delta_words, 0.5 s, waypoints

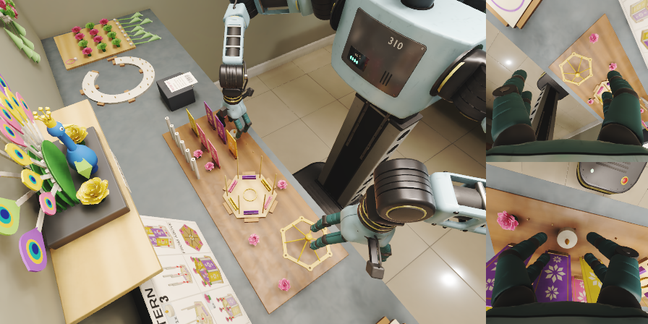R -33 727 640, 0 100 0, 71 0 -70, 56, tips 19 -36 131, 19 36 131, -19 36 131, -19 -36 131. L 211 540 168, 0 100 0, -98 0 18, 112, tips 19 66 131, 19 -66 131, -19 -66 131, -19 66 131. Base. Camera 789, 0 83 56, 100 0 0

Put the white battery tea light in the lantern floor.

R down 26 close 16t500509500i500492500m500492500r500508500 L right 0
